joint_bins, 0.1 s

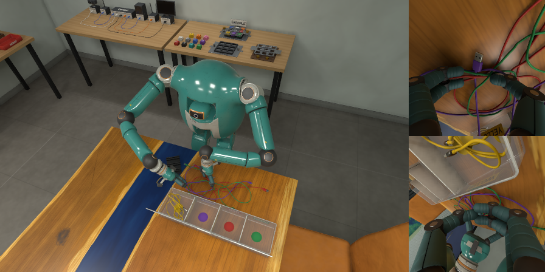R joints 70 40 -67 87 -77 53 -14, 457 31 835, -12 67 -73, -55 -66 -51, 0, tips 0 -7 130, 12 3 131, -12 3 131. L joints 54 42 -62 118 53 -96 -56, 347 117 767, 5 4 -100, 70 71 6, 41, tips 0 30 129, 12 -28 130, -12 -29 131. Torso joints 470. Base. Camera 1052 434 2017, -60 -28 -75, -38 93 -4

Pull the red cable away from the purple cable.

128 129 129 127 129 129 127 0 128 128 128 128 128 128 128 128 128 128 128 128 128 128 128 128 87 128 128 128 128 128 128 128 128 128 128 128 128 128
